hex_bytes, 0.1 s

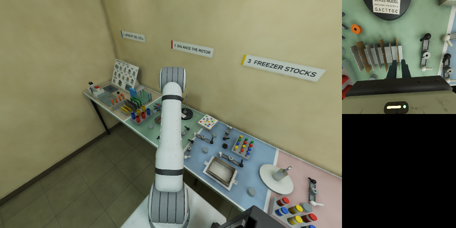R 19 698 719, 0 100 0, 78 0 -63, 12. Base. Camera 1581, 0 67 74, 100 0 0

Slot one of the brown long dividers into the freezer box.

8027FB80A800800800E35800800800
